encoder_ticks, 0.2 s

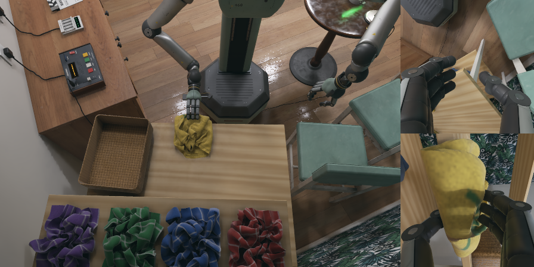R joints 8 50 -70 106 63 -15 36, 546 -260 748, 100 1 -7, 7 -1 100, 41, tips 0 -33 145, 23 25 147, 0 26 147, -23 25 147. L joints 121 55 -125 100 -70 28 4, 516 306 901, -5 -25 -97, 64 73 -23, 36, tips 0 28 145, 23 -26 146, 0 -26 147, -23 -26 146. Torso joints 634. Base. Camera 1139 -176 2008, -38 -3 -93, -3 100 -3
2141,2612,1256,3259,2764,1873,2457,41,0,-33,145,23,25,147,0,26,147,-23,25,147,3427,2675,629,3191,1250,2368,2099,36,0,28,145,23,-26,146,0,-26,147,-23,-26,146,634,0,0,2048

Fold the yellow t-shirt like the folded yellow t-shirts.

2141,2614,1256,3261,2764,1872,2457,30,0,-27,145,23,19,147,0,20,147,-23,20,147,3427,2675,629,3191,1250,2368,2099,36,0,29,145,23,-26,146,0,-26,146,-23,-25,147,634,0,0,2048
